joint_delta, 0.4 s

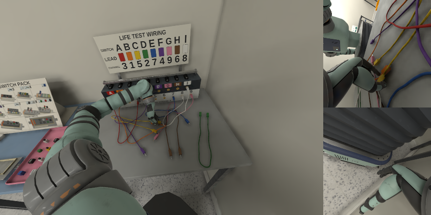R joints -16 13 -16 53 35 -22 -63, 57 -299 383, -21 -43 -88, 50 72 -47, 81, tips 13 -10 103, 18 89 104, 3 90 105. L joints 23 72 -14 93 157 -121 -91, 390 369 867, 24 -32 -92, 80 61 0, 11, tips 13 -23 105, 13 -56 106, 5 -37 62. Torso joints 218. Base. Head 41 37. Camera 138 58 1346, 51 52 -69, 65 -76 -10

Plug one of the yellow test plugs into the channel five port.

Rt500500500i500500500m500500500 L500500500500500500500492t500496500i500508500m500500499 B500500500
